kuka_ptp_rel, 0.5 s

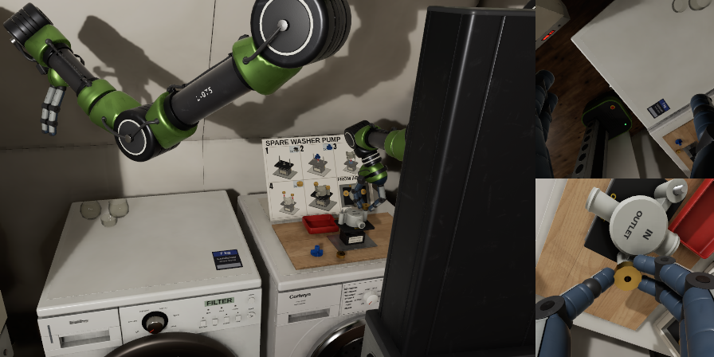R joints -10 39 41 -20 -110 -36, 631 -153 136, 4 5 -100, 72 69 7, 17, tips 0 -17 145, 12 17 146, -12 18 146. L joints 54 49 77 49 -112 114, 517 680 467, 10 2 -99, 81 -58 7, 126, tips 0 75 145, 12 -74 147, -12 -74 147. Torso joints 837. Base. Camera -576 375 772, 91 -15 -40, -15 -99 3

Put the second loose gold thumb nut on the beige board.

R: PTP_REL {A1 -1.33, A2 -11.45, A3 19.12, A4 -9.32, A5 25.16, A6 -51.47}
R: GRIP(2.3)
L: PTP_REL {A1 -0.01, A2 0.01, A3 -0.06, A4 -0.02, A5 0.03, A6 -0.03}
